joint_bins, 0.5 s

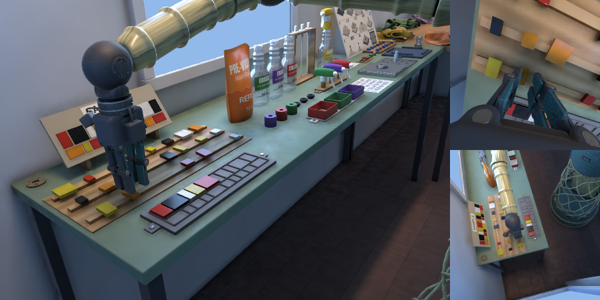R joints 100 26 70 82 101 76 -95, 858 -64 51, 0 0 -100, -54 -84 0, 24. Torso joints 579. Camera 607 585 414, 8 -90 -43, -100 -5 -7

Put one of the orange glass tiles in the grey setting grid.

126 125 128 123 128 128 124 54 128
